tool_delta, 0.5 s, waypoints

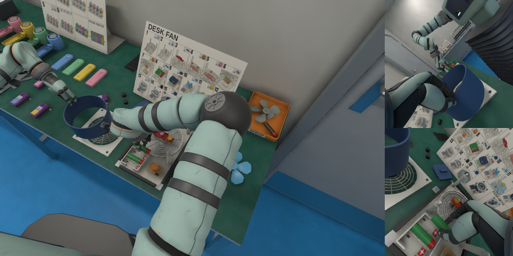R -143 669 354, -15 95 -29, 44 33 83, 6, tips 14 26 104, 13 51 105, 5 38 53. L -413 626 504, 25 96 -13, -85 29 45, 0, tips 12 -33 104, 18 -41 105, 3 -43 105. Base. Camera 738, 4 84 55, 100 -4 0

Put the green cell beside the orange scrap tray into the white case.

R515494514502500500494t502515495i503486495m500500500 L500500500500500500500t506463476i496534473m501519486 B500500500
